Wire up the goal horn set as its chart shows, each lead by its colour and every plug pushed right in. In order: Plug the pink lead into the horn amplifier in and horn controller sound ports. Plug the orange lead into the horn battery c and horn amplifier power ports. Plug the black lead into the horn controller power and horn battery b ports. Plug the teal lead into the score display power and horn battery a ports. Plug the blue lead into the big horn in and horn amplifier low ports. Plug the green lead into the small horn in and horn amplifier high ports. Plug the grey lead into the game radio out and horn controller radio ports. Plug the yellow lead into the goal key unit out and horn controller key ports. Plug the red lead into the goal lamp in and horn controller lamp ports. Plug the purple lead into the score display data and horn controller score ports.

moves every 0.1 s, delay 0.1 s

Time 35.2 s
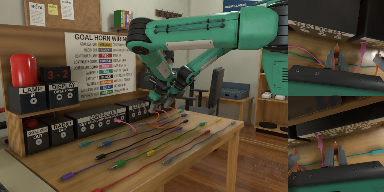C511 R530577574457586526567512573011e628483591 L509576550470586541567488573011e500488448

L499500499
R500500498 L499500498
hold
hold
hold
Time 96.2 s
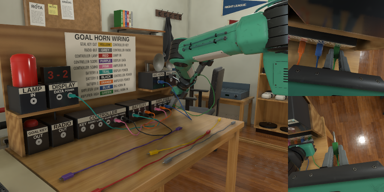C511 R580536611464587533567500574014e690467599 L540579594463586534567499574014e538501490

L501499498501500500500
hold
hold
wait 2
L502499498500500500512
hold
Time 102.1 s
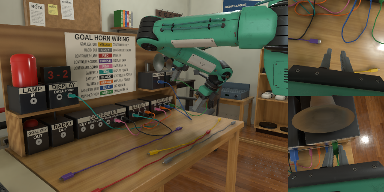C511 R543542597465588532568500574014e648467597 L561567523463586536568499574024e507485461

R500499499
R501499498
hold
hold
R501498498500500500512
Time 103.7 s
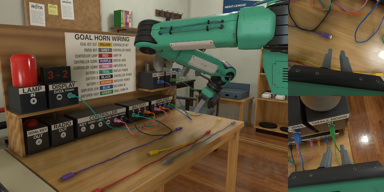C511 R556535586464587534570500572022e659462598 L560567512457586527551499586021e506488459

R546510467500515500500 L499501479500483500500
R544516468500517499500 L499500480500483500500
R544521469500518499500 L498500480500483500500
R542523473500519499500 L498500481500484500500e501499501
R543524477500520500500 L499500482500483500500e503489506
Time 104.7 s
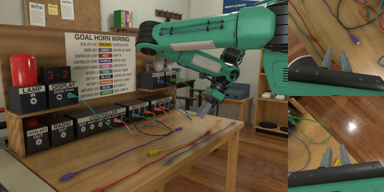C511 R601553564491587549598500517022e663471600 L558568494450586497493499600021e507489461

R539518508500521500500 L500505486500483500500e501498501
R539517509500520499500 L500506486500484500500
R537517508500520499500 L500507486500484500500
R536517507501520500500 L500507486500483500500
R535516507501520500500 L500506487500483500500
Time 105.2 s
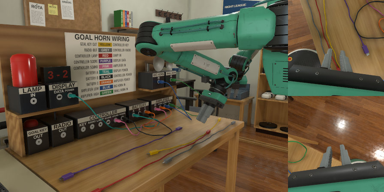C511 R621563569510587548598500481022e677479602 L558572487453586482464499593021e506490460

R535516507500520500500e526509498 L500506487500483500500e496500495
R534516507500520500500 L500506487500484500500e499493499
R532517506500520500500 L500506487500484500500e498495497
R530517505500519500500e528518494 L500505488500485500500e496504492
R524513504500516500500e526515494 L500505490500487500500
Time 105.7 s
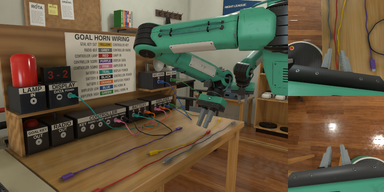C511 R639573573526587542585500447022e691484600 L558575481461586469437500578021e505491458

R519510503501512499500e518511496 L501503492500490500500
R511505501501507499500e506505498 L501501494500494500500
Re501501500 L500500497
R500499499
hold
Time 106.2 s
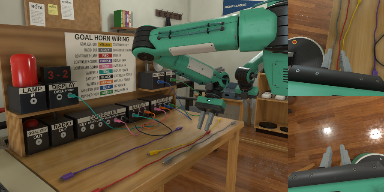C511 R647577575534586537573500432022e699489598 L558577478466586463426500567021e503493455

B500501500
B501507499
B502519499
B503533498
R497497496500500500500 B503546497
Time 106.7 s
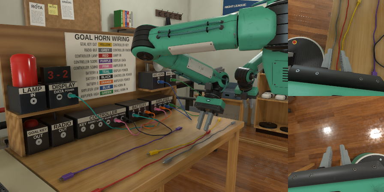C511 R646578573534587537573500432022e697489596 L556577476466586462426500568021e501493453

B504556496
L500500498 B505562495
B506564495
B506564495
B505559496
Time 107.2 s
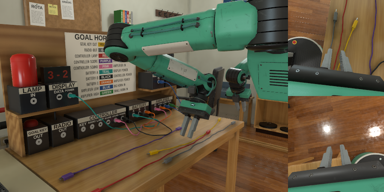C511 R626577552535587536572500431022e679489575 L536577457465586463427500569021e481493435

B504551497
B504542497
B503530498
B501515499
hold
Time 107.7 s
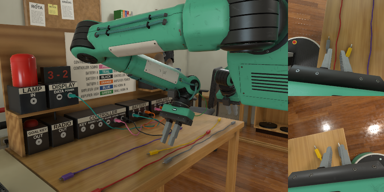C511 R610577535535586536572500430022e663489557 L518577441465587464428500570021e463493420

hold
hold
hold
hold
hold
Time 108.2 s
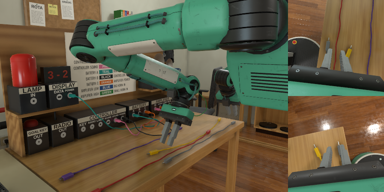C511 R610577535535587535572500430022e662489557 L518577441465586464428500570021e462493419

hold
hold
R501504497 L502505492500499500500
R502509495 L503510484500498500500
R503514493 L504515481500498500500
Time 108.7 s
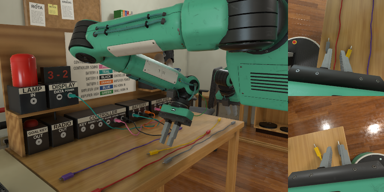C511 R610578535535587535572500430022e662489557 L518578440465586463428500569021e462494419

R503516494500499500500 L505516482500498500500
R502516495 L504516487
R502514497 L502514492
R501511498 L501511497
R500508499 L500508499
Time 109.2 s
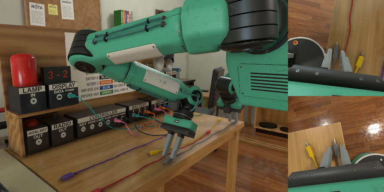C511 R611586533535587536572500431022e659493557 L520586433466586462426500567021e462500417

L500504499
Re500503499
hold
R500500499500500500478 L500501498501500500479
hold
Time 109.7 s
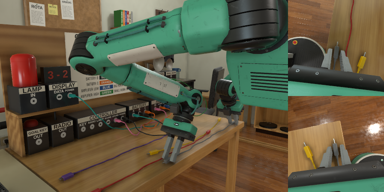C511 R611588533535586536572500431022e659495557 L520588433466586462426500567021e463502417

hold
hold
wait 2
R498491498500499500500 L499493501
R495481499500497500500 L499485503500501500500
R487473503500493500500 L498477506500503500500
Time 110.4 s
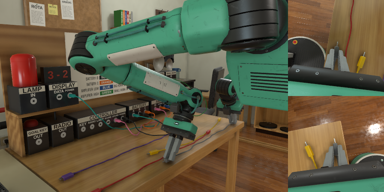C511 R610586533534587536573500431011e659495557 L520586433466586463426500567011e462501417

R480471508500490500500 L494474510500506500500
R472471509500486500500 L488475517500510500500
R466474507501484500500 L483477520500513500500
R462480496501483500500 L480479519500514500500
R459486485500484501500e455494507 L479482513500515500500
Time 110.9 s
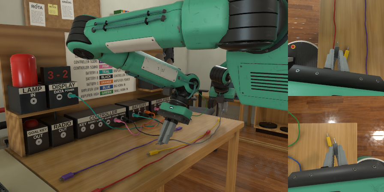C511 R597572537525587543586500449011e656489559 L514574441461586469438500578011e461491418

R456491474500485501500 L477486506501515500500
R454495469500485501500 L476490500501515500500
R454499465500485501500 L475495496501515500500
R454499466500485502500 L475498495501516500500
R454500466499486502500 L475499494502516500500
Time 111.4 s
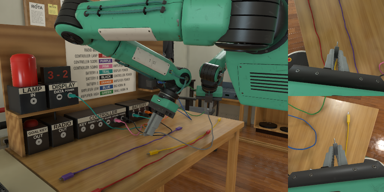C511 R573570523512587548597501475011e628489561 L502569443454587482462499592011e458480411

R453499465499486501500e441503489 L475499494502515500500
R454499465500485501500e442502485 L475499494501515500500
R454499465500485502500e447502483 L474499494501515500500
R454499466500485502500 L475499494501515500500e490494462
R454499466499485501500 L475499494502516500500e490505453
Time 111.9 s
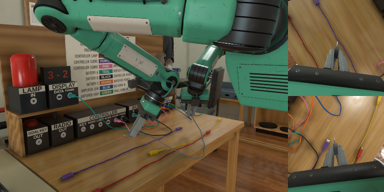C511 R549570506497587549600503501011e598491555 L488568441451587498489496599011e453474396

R453499465499485501500 L475500494502516500500e491510449
R454500465500485502500 L475500494502515500500e493510447
R454499465500485502500 L475500494501515500500e496510447
R455499466499486502500 L476500495501515500500e499510448
R454499466499485502500 L476499496501516500500e502511447
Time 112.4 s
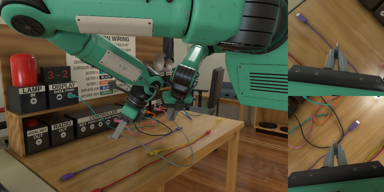C511 R524570488483587546596505527011e575492542 L475569438452587514517493598011e449478370

R455500466500485502500 L477499497502516500500e505511449
R454499466500485502500 L477499501502515500500e506510457
R455499467499485502500 L477500505501515500500e506509467
R455500471499485502500 L477499511501515500500
R455503476499485501500 L478499515501516500500
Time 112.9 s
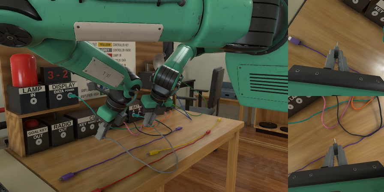C511 R500570471469587539586507551011e559492528 L462569438458586529543491590011e451483347

R456508487500486501500 L476499519502515500500
R458512500500487502500 L473500521501513500500
R459516514499489502500 L470500523501511500500
R459516524499491501500 L469500525501508500500
R458512531499494501500 L468503525501505500500e496496522
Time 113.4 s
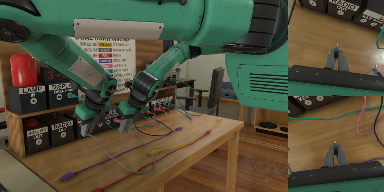C511 R477576469460586531572509569011e552494520 L447569449466585540563489577011e451481345

R458506532500496501500 L469507523500503500500e495497526
R461501531500497501500 L473510519500502500500e496501523
R465496527 L477511516e496503523
R473497522 L483513512e497506519
R480494517 L488508510500501501500
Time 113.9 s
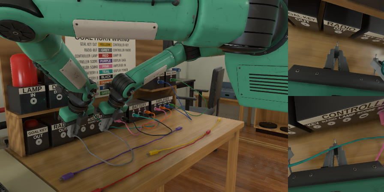C511 R456578483458586528567509573011e551496518 L432574460468585541566489574011e449481355

R490498509 L495506505
hold
hold
hold
R502499501
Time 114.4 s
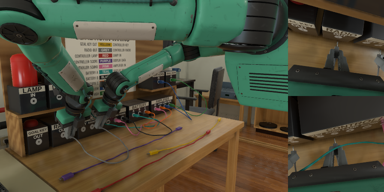C511 R452577486458586528567510573011e550496516 L429576462468585542567489573011e449482359

L501499500
R502499502
R503499502 L502499500
hold
hold
hold
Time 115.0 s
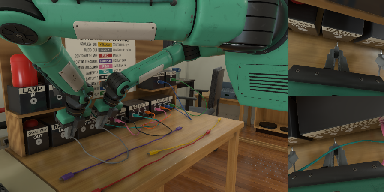C511 R452577487458586528567510573011e550496516 L430576462468585542567489573011e449482359

R499502501 L499500503
R496504502 L497502505
R496504503 L497502506
R496502505 L497502504
R497502504 L497501503
R498501503 L498501503
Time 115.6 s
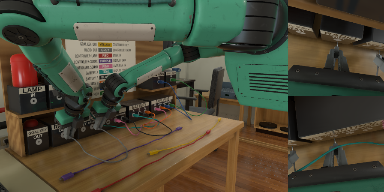C511 R450579489458586528568509573011e549498515 L428577464468585542567489573011e449482361

R499500502 L498500503
R499499502 L499499503
R499499502 L499499502
R499499503 L499499503
R499499503
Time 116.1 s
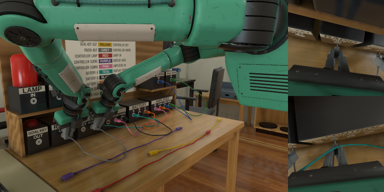C511 R448579490458586528567510573011e549499514 L426578465468585541567489574011e449483363

hold
hold
hold
R497499505 L497499505
R494499507 L493499507
R492499509 L491499509
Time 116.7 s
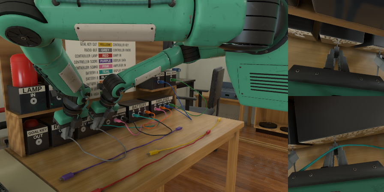C511 R448579490458586528567510573011e549499514 L426578465468585541567489574011e448483364

R491499510 L491499510
R491499510
R495499507
R498499504 L497499504
R501499501 L500499501
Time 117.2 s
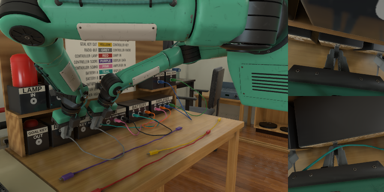C511 R446579492459587527568509573011e548500512 L424578467469586541567489574011e449483366

R502499500 L502499500
R503499500 L502499500
R503499500 L502499500
hold
hold
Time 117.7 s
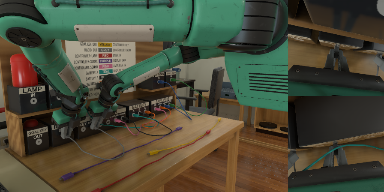C511 R446579492457586528567510573011e549499514 L424578467468585542567489573011e448483365

R503499500500500500512 L502499500500500500512
hold
hold
hold
hold
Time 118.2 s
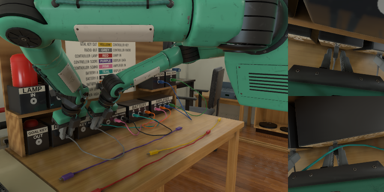C511 R447580492457586528567510574022e549499514 L424578467468585542567489573023e448483364

hold
R505497496 L504498497
R512494490 L510495492
R521490483 L516492486
R527488477 L521489482
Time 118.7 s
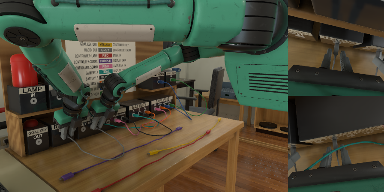C511 R450578489457586528567510573023e549498515 L427577465468585542567489573023e449483363

R531486473500500500490 L524489479500500500487
R533486471500500500490 L526488479e503494480
R535486471500501500500 L526489478500500500487
R538488473500502499500 L527489478
R542491474500504499509 L528490478500498500508e505505475
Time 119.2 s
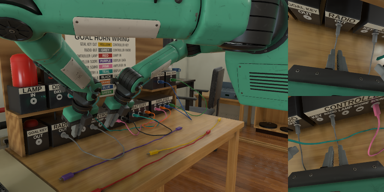C511 R466572475457586528568510573013e551492519 L439572453468585542567489573006e450480351

R545494475500507499500 L529490479500496500500
R548496482500510499500 L531492480500494500512
R550498492500512499500 L531494482499491500500
R549499507500513499500 L530497483499488500500
R549500520500514498500e517504521 L528499485499487500500
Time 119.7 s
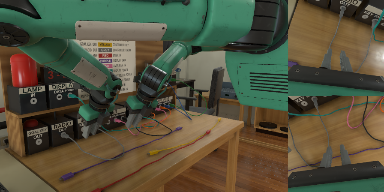C511 R489569466463586534578509562022e553490521 L454568443464585538559489580022e452483340

R547500530500515498500e522505525 L526499488499486500500
R547500534501515498500 L524498491498485501500
R547500536501515498500 L524498495498485501500
R547500536500515499500 L524499499499485500500
R547500536500515499500 L525499502499485500500e493505535
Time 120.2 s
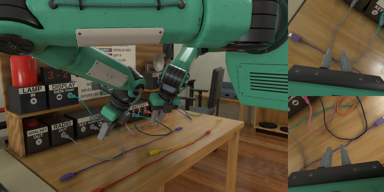C511 R513570481475587542591507540022e564491534 L466568438456586525536491593022e451486347

R547500536501515498500 L525499505498485500500e494505542
R546500536501515498500 L525498507498486501500e496508544
R546499535500514498500 L524499507499486501500e498509542
R547500535500514498500 L525500506499485500500
R547499535501514499500 L525498507499485500500
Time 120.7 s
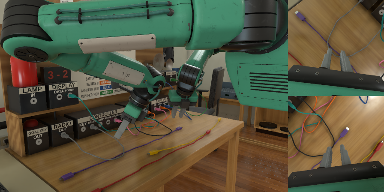C511 R537570499489587547599505516022e583490548 L479568440451587511510493599022e448490366

R547499535501515499500 L525499507498485500500
R546499534501515499500 L524499507498486501500
R546500533500514498500 L525500507499486500500e507510538
R546500533500514498500 L525500506499485500500e507501539
R546499534500514498500 L524501506499485500500e509494541
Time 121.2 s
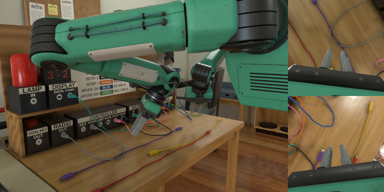C511 R561570517503587549599503490022e609489558 L492568444451587495484496599022e451496387

R546499534501514499500 L523504506499486501500e510493540
R544501533501514499500 L522507505499486501500e511497536
R543504531501514499500 L521510505499485500500e512497534
R539508529501513499500 L520511505499485500500e513498532
R536512525500512498500 L520511505499486500500e513497530
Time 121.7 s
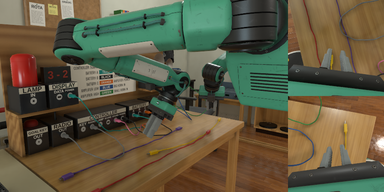C511 R584571535516587547594501465022e639487561 L503572447454587480458498591022e456494407

R529514520500510498500 L518511503499488499500e512499524
R522513515501508499500 L514509502499490499500
R513508509501505500500 L509505501500493500500
R506503503 L505502500
L502500499500499500500
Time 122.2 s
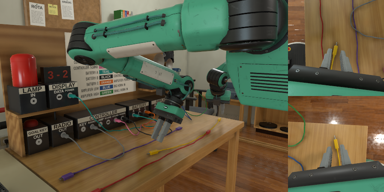C511 R596577543524586544588500452022e655488559 L511577449459586471442500581022e462495418

hold
hold
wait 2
R498499498 L499500498
R498499497 L498500498
hold
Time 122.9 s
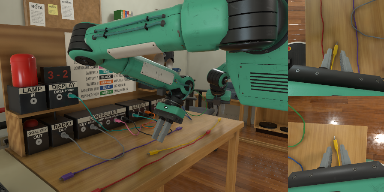C511 R596577543524586544588500452022e655488559 L511577449459586470442500581022e462495418

hold
hold
R502504503500499500500 L499505497500502500500
R504510507500498500500 L497511496500503500500
R505515508500497500500 L496515496500503500500
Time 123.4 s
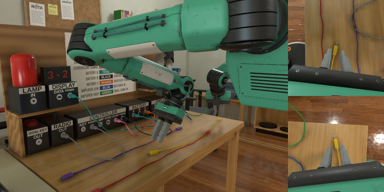C511 R596578544524586544588500453022e655489559 L510578449458586471443500582022e462495418

R505516507500497500500 L496516497501503500500
R503515505e503509499 L498515497
R501513501e501512499 L499513497
R501510500 L500511498
R500506499 L500508499
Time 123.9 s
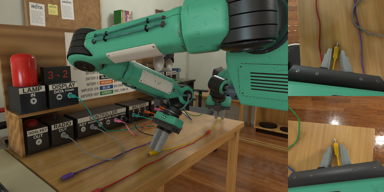C511 R598586547523586545590499456022e657493558 L509586448457586473446500584022e462499417

R500503499
hold
hold
R500500499500500500478 L500501499500500500478
hold
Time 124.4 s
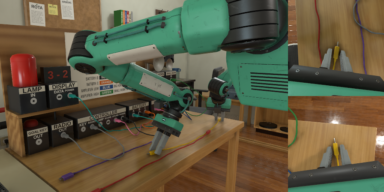C511 R598588547522586545590500456022e657494558 L509587448457586473446500584022e462501417

hold
R500501499
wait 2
R497491499500499500500 L500494500
R493481500500497500500 L500486502500501500500
R486471504500494500500 L499478505500503500500
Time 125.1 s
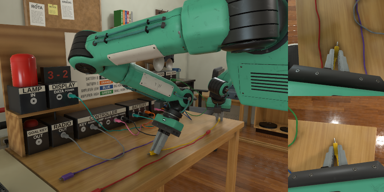C511 R597587547522586546590500456011e657494558 L509587448457586473446500584011e462500417

R479468507500491500500 L496474509500505500500
R471469506500488500500 L489475515500507500500
R465473501500486500500 L483477520500510500500
R463481487500486500500 L479479518500512500500
R463487474500486500500e458496506 L478481512500513500500
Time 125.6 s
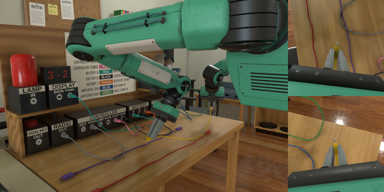C511 R585573550514587548596500473011e654488559 L505575455455586477455500590011e461491417

R463493464501487500500e449498506 L477485502500514500500
R462496459501488500500 L476489494500514500500
R460499458500488500500 L474494489500514500500
R460500459499488500500 L473498486500513500500
R459499461499488500500 L473499485500513500500
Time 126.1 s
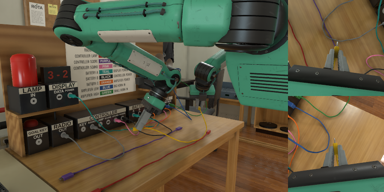C511 R565570533503586551600499496011e628488561 L492569456450586489479500598011e456481408

R458499462500489500500 L474499484500514500500
R456499464500489501500 L474499484501514500500
R455499465500488501500e447501484 L474499484500514499500
R455499465500488501500 L473499485500513500500
R456499466500488500500 L474499485500513500500e493504452
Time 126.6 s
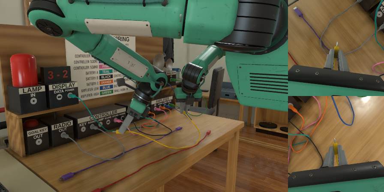C511 R542569514492586550599500516011e600491555 L478568448449586502504499600011e451476388

R456500466500488500500 L474500485500514500500e494507447
R455499466500488501500 L475500485500514500500e497509447
R456499465500488501500 L475499486501514500500e501508448
R456499466499488501500 L475499486500513500500e503512446
R456499466499488500500 L474500485500514500500e507513448
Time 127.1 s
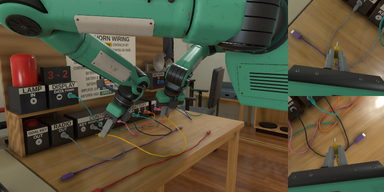C511 R519569497482586548593499537011e576491543 L464568441451586515528499596011e449478362

R456499466500488500500 L474500485500514500500e509508452
R456499466500488501500 L474499485501514500500e512508453
R457499466500488501500 L473499485500513500500e512505457
R457499467500488501500 L471499488500513500500
R457500467500489501500 L469499494500512500500
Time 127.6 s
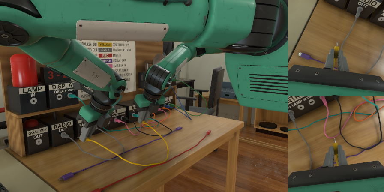C511 R495570479473586542583499556011e559492528 L449569433456586527551499586011e454483336

R457504470499489501500 L467500501500511500500
R458506475499490501500 L467499508500509500500
R459508486500492501500 L467500514500506500500e496504509
R458509498500494501500 L468501517500503500500e494506515
R457507512500495501500 L470505517e492504520
